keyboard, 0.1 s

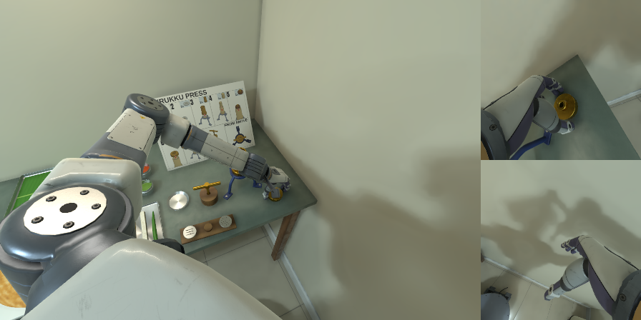R 306 169 -17, 0 100 0, 93 0 37, 96, tips 15 -12 123, 21 106 124, 4 106 125, -13 107 122, -28 104 102. L 135 664 441, 0 100 0, -88 0 -48, 72, tips 15 -3 125, 24 -90 125, 6 -90 125, -10 -41 66, -22 -40 59. Base. Head 39 47. Camera 685, 0 74 68, 100 0 0

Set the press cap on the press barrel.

L> f1 x1
